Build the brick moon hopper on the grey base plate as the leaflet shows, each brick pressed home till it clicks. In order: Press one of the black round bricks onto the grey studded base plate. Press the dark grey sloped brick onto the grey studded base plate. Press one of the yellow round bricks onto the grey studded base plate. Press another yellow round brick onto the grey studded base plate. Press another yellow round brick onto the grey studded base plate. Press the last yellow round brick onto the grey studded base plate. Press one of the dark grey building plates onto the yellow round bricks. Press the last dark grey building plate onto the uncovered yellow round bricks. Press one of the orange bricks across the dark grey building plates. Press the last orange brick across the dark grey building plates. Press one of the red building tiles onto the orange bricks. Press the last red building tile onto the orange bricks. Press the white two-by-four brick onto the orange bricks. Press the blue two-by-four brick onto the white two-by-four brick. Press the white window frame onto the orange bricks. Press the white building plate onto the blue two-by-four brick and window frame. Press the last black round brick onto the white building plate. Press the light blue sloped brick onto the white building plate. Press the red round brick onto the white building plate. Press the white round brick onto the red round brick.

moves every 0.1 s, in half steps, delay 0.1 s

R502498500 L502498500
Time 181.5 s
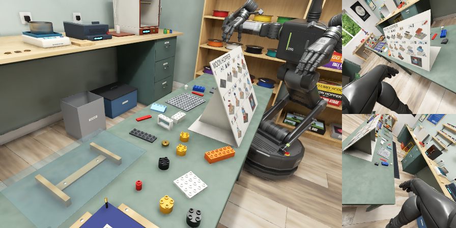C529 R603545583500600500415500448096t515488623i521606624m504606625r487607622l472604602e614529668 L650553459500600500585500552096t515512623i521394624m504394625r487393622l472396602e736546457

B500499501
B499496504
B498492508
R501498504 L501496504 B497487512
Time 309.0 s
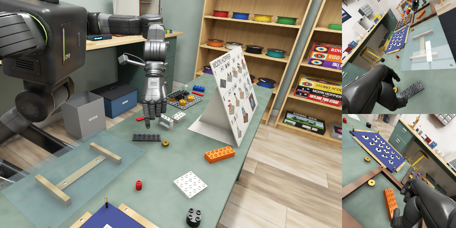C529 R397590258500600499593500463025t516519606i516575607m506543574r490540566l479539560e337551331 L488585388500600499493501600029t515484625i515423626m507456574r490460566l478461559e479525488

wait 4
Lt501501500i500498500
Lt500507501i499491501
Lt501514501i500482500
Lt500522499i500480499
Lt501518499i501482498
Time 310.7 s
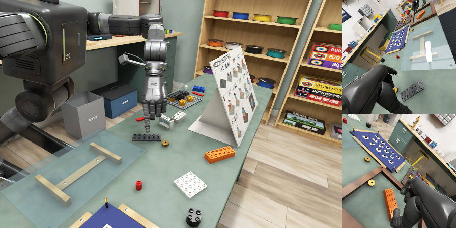C529 R397590258500600499593500463025t516519606i516575607m506543574r490540566l479539560e337551331 L488585388500600499493501600072t515512623i515394624m507456574r490460566l478461559e479525488

L498496498t500489502i500505502
L498486498502498500500t500484501i500511501
L496470497500492500500t500485499i500511501
L496460499500482500500t500490494i500512497
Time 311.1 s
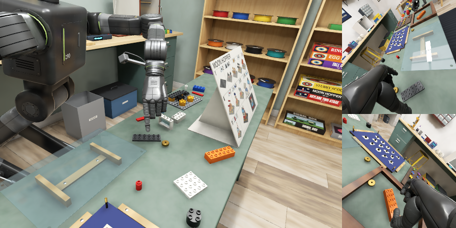C529 R397590258500600499593500463025t516519606i516575607m506543574r490540566l479539560e337551331 L489584388500600500492500600060t515503625i515400625m507456574r490460566l478461559e479525488

L496464499500468500500t500491488i500512488e495448505
L496474497500452500500t501490485i501514483e492442498
L496488497500442500500t501490488i501511486e493462493
L496498499502436500500t499497497i499500500e500504492
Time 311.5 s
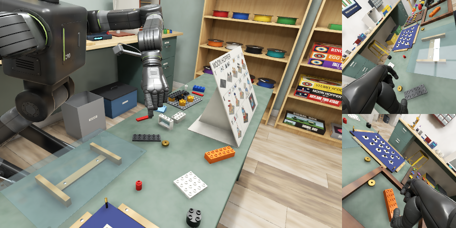C529 R397590258500600499593500463025t516519606i516575607m506543574r490540566l479539560e337551331 L488577388500600500472500596035t516488613i516419614m507456574r490460566l478461559e478515487

L496502499500436500500t499496498i499501501m500500498r500500498l501500499e504534489
L496508497500440500500t500498498i500502498m499500500r500499500l501500500e505548485
L496524497500454500500i501502496r500500501e505556487
L496542497500468500500t501499499i501501498m500500501r500500501l500500501e504566491
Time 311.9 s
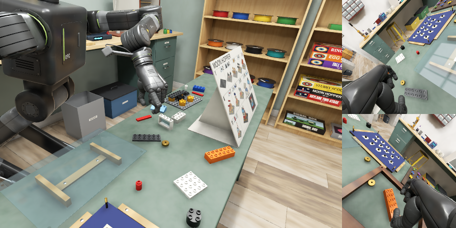C529 R397590258500600499593500463025t516519606i516575607m506543574r490540566l479539560e337551331 L488577388500600500434500575027t515482608i516423610m506456573r490460565l479461559e478518484

L498562500500484500500i500501499e502582498
L498570500e499592504
L498556500e498576508
L498534498e498548508
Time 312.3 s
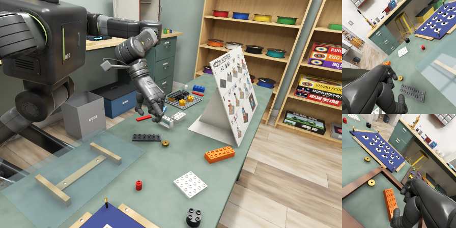C529 R397590258500600499593500463025t516519606i516575607m506543574r490540566l479539560e337551331 L488587388500600500424500565025t516481606i516425608m506456574r490460566l479461560e478533482

L498514498e499522506
hold
L496502499500498500500
hold
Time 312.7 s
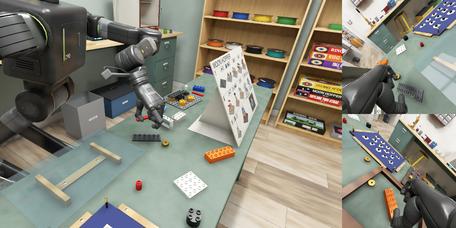C529 R397590258500600499593500463025t516519606i516575607m506543574r490540566l479539560e337551331 L488591388500600500424500565025t516481606i516425607m506456574r490460566l479461560e478540482

hold
L498502498
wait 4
L498510498
L498522500e496528507
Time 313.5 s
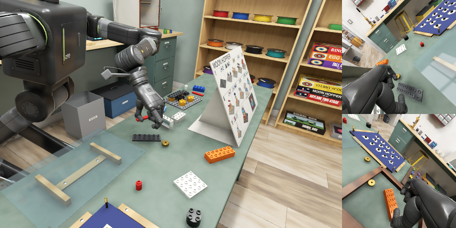C529 R397590258500600499593500463025t516519606i516575607m506543574r490540566l479539560e337551331 L488591388500600499423500564025t516481606i516425607m506456574r490460566l479461560e478540482

L498536500e494546509
L498544500e492546509
L498544498e495536507
L496540497t500498500i500503500e493536507
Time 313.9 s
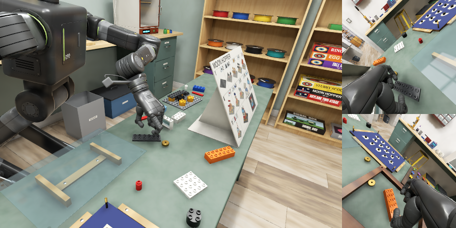C529 R397590258500600499593500463025t516519606i516575607m506543574r490540566l479539560e337551331 L488598388500600499423500564025t516481606i516425607m506456574r490460566l479461560e477547482

L496532499t500496500i500505500e495530507
L498522500i501505500e496518507
Li501505500e498506508
L498504498i500505500
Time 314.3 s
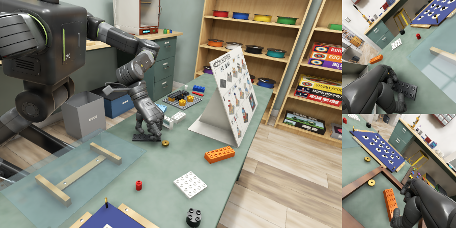C529 R397590258500600499593500463025t516519606i516575607m506543574r490540566l479539560e337551331 L488604388500600500423500564019t516478607i517430607m506456574r490460566l479461560e475552482

Lt501497500i501505500
Lt501497500i501505500
Lt500500499i500501500
Lt500498499i500503499m500500498r500500498l500500499
Lt500497499i500503498m500500497r500500497l500500497
Lt501496499i501504498m500500497r500500497l501500497
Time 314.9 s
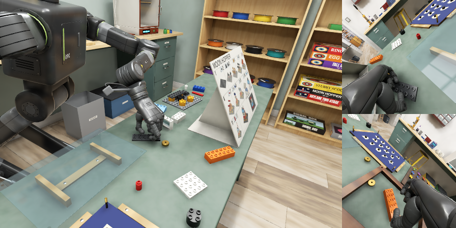C529 R397590258500600499593500463025t516519606i516575607m506543574r490540566l479539560e337551331 L488604388500600499423500564016t517476606i517434608m506456573r490460565l479461559e475552482

Lm500500497r500500497
L498502498t500497499m500500497r500500497l501499498
L498498498m500500497r500500497l500500498
L498492500
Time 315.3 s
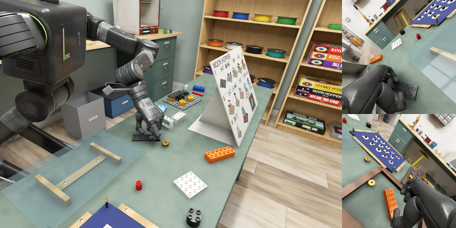C529 R397590258500600499593500463025t516519606i516575607m506543574r490540566l479539560e337551331 L488604388500600499423500564015t517475607i518433608m506456569r490460562l479460556e475552482

L500484500m500500497r500499497l500500498
L506468511500498498500
L515446529502492500500
L528438556502482500500m500499498r499499499l500499499
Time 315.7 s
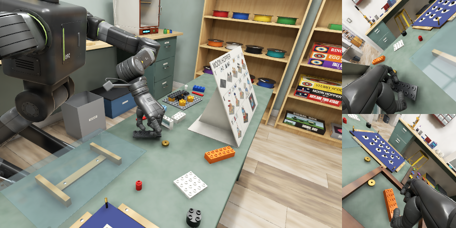C529 R397590258500600499593500463025t516519606i516575607m506543574r490540566l479539560e337551331 L489599390500600500423501564015t517475607i518433608m506456566r490459559l479460553e476551483

L546444587500472500500
L558464609500466500500e510478594
L565482623500462500500e504484603
L565496625502460500500e496492601
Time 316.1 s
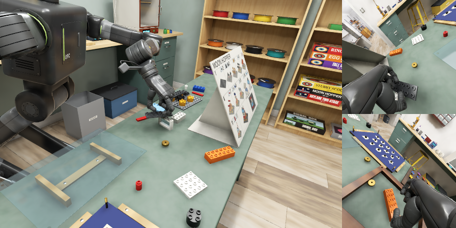C529 R397590258500600499593500463025t516519606i516575607m506543574r490540566l479539560e337551331 L499589408500600499412500547016t517475607i518433608m506455564r490458558l478459553e478545496

L565500627502458500500e489498598
L563500625502460500500e484498593
L563502625500460500500e479498588
L563502623502462500500e476496581
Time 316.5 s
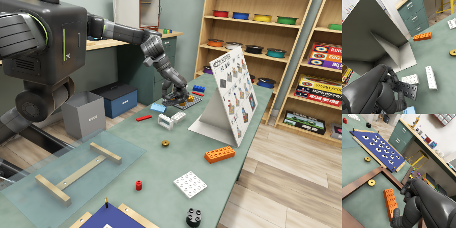C529 R397590258500600499593500463025t516519606i516575607m506543574r490540566l479539560e337551331 L512588434500600500402500521016t517475607i518433608m506455564r490458558l478459553e477544515

L564502621502462498500e475496573
L555504605502466498500e478496559
L542506578500474500500
L525512548500484500500
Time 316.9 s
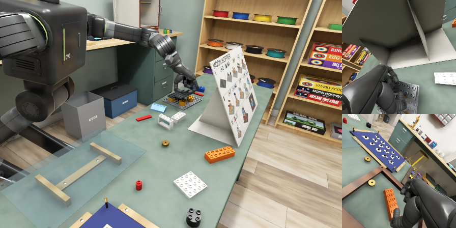C529 R397590258500600499593500463025t516519606i516575607m506543574r490540566l479539560e337551331 L524589457500600500400500496016t517475607i518433608m506455564r490458558l478459553e472543529

L510526522
L501530506
L498524498
L498514498
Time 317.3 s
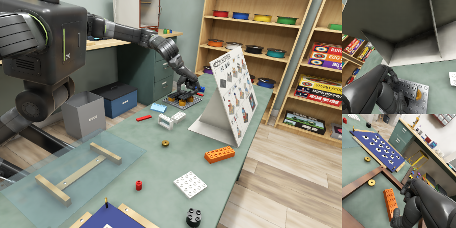C529 R397590258500600499593500463025t516519606i516575607m506543574r490540566l479539560e337551331 L526593462500600500400500491016t517475607i518433608m506455564r490458558l478459553e470545532

hold
hold
L496502497
hold
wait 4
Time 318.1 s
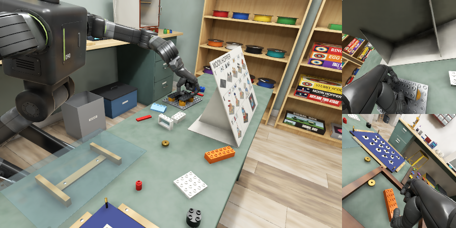C529 R397590258500600499593500463025t516519606i516575607m506543574r490540566l479539560e337551331 L526594461500600500400500491016t517475607i518433608m506455564r490458558l478459553e470546532

hold
R501512496 L496504499500502500500
R503520495 L496508499
R503530495 L496510499500502500500
R501536494 L498510500
R501538496
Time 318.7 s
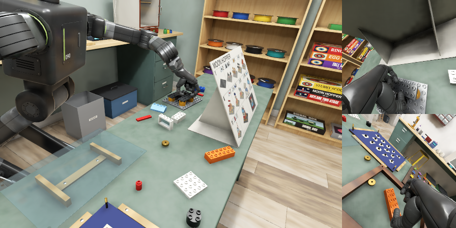C529 R398593258500600500593500463025t516519606i516575607m506543574r490540566l479539560e338552331 L526595462500600500400500492016t517475607i518433608m506455564r490458558l478459553e470546532

R499534496t500502500i500498500
R498526498t500504500i500495500
R496518497
Rt500503500i500496500
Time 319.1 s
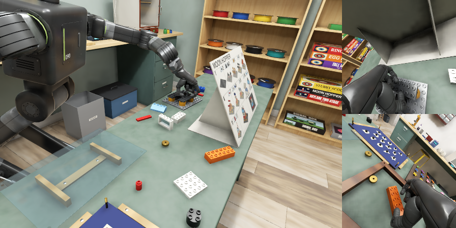C529 R398599257500600500593500463022t517521606i517573607m506543574r490540566l479539560e339555331 L526596462500600500400500492016t517475607i518433608m506455564r490458558l478459553e470547532

Ri500496500
R498504498t501503500i501496500
Ri501496500
Rt501503500i501496500
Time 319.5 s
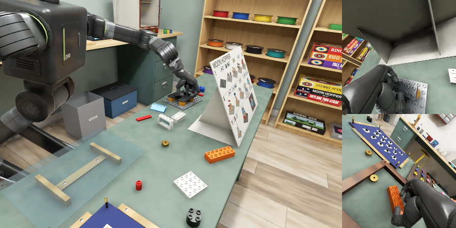C529 R398600257500600499593500463016t517524606i517567607m506543574r490540566l479539560e339555331 L526596462500600500400500492016t517475607i518433608m506455564r490458558l478459553e470547533

Rt500500499i500499500
Rt500503499i500497499m500500497r500500497l500500498
Rl501500497 L496504497
Rt500504499i500496499m500500497r500500497 L496510497
Ri501495498m500500497r500500497l501501497 L496514497
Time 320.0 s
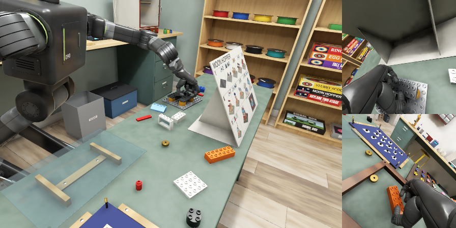C529 R398600257500600499593500463015t517525607i517567608m506543571r490540563l479539557e339555331 L526596462500600500400500492016t517475607i518433608m506455564r490458558l478459553e470547532

Rm500500497 L498520498
Rm500500497r500500497l500500498 L498524498
Rm500500497r500501497l500500498 L498528498
L498532498
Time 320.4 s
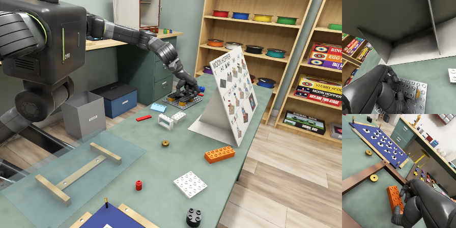C529 R398600257500600499593499463015t517525607i518567608m506543568r490540560l479540555e339555331 L526597462501600499400501492016t517475606i518433607m506455564r490458558l478459553e469548532

Rm500501498l500501498 L498532500
L496532499
Rm500501499r500501499l500501499 L496532499
hold
hold
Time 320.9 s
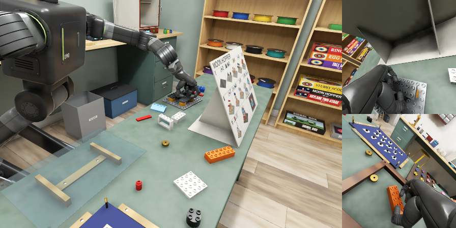C529 R398600257500600499593500463016t517525607i518567608m506545565r490542558l478541552e339555331 L526598462501600499400501493016t517475605i518432606m506455564r490458558l478459553e469548532

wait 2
R501502496 L496516499t500499500i500503500
R501496496 L496504499t501500500i500501500e499492504
R500488498 L496500499t500501500i500499500
R499478504 Lt500502500i500498500
R506452520500494500500 L496500499t500503500i500497500
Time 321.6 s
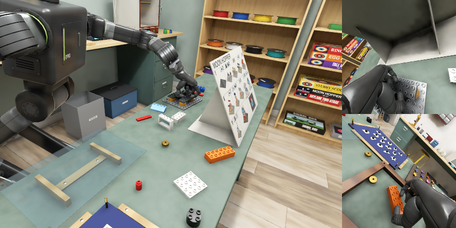C529 R399598257500600499593500463016t517525607i518567608m506545565r490542558l478541552e339554331 L526598462500600500400500493017t517475605i518432606m506455564r490458558l478459553e470547532

R520422541500488500500 L496498497t500501501i500501502m500501510r500501508l501502507
R543410572500478500500 L498492498t500498500i499501501
R558418599500472498500e481476513 L500482502500498500500t500495499i500503500m500501504r500500503l500500503
R569444616502466498500e488488510 L507454516500492500500t500495499i500503499m500500497r500500497l500500498
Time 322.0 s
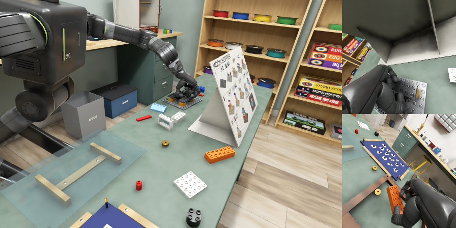C529 R405583268500600499596500473016t517525607i518567608m506545565r490542558l478541552e335549332 L526597462500600500400500492017t517476606i517431607m506456573r490459565l479461559e470547532

R570474620502466500500e495496505 L516426534500482500500m500500497r500500497l501500497
R572492622502464500500 L533396561500468500500t500501501i500499501m500500503r500501503l500500502
R572502622502464498500 L546386589500454500500t500501501i500500501l500500503
R574504623502464498500 L556394607502444500500i499499501m500500504r500500502e497442514
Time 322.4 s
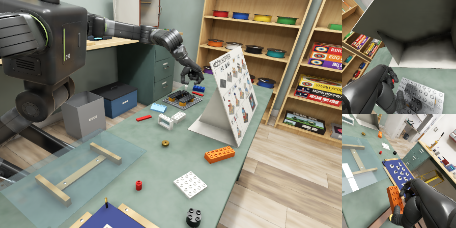C529 R419577293500600499600500496016t517525607i518567608m506545565r490542558l478541552e333548335 L531580471500600499403500476013t517473606i517433607m506457572r490460564l479461558e470540535

R573506625502464498500e524496472 L559418614502440500500i500500501r500500501e499450506
R573504625502464500500e537494458 L562448618502438500500
R573504625502464498500e549492448 L560476618502438500500
R574504623502466498500e559484438 L555498605502444500500
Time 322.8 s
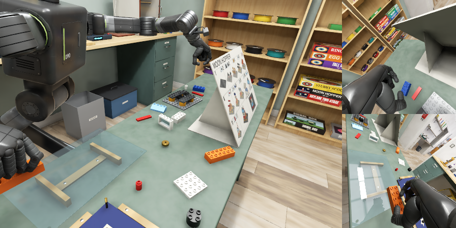C529 R434577318500600499598501521016t517525607i518567608m506545565r490542558l478541552e336547331 L544565495500600499421499439014t517473606i517433608m506457574r490460566l478461559e470530536

R574504623502466498500e576476427 L546508589502454498500
R572504622502466498500e597470419 L529524559502468498500
R572502622500464498500e623468414 L514532531500482498500
R570502622500464498500e647460417 L504530511
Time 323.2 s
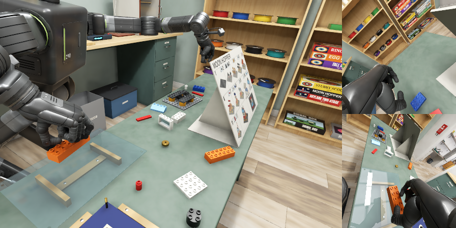C529 R449577344500600500590500544016t517525607i518567608m506545565r490542558l478541552e349544319 L552568511500600500442500419014t517473606i517433608m506457574r490460566l478461559e471529534

R572502620500466498500e670448423 L500520502
R574502623502466498500e693440440
R573502625502464498500e710438460 L496504497502500500500
R573502625502464498500e718440488
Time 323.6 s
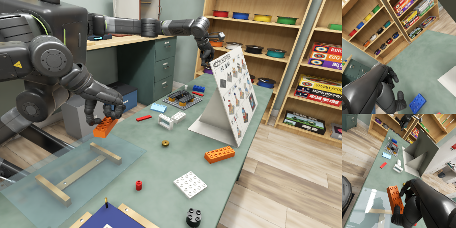C529 R464577369500600500576500564016t517525607i518567608m506545565r490542558l478541552e377535305 L553571512500600500443500418014t517473606i517433608m506457574r490460566l478461559e471532534

R574502623502466498500e717440516
R574502623500466498500e712444542
R574500621500466498500e695450563
R576500623500464498500e683460583
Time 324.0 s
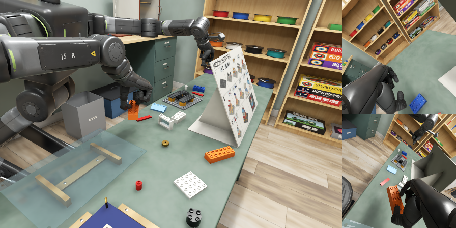C529 R478577394500600499558501581016t517525607i518567608m506545565r490542558l478541552e416524306 L553571512500600500443500418014t517473606i517433608m506457574r490460566l478461559e471532534

R575500625502464498500
R576502623502466498500
R578498623502466498500
R575500625500466498500e623506632
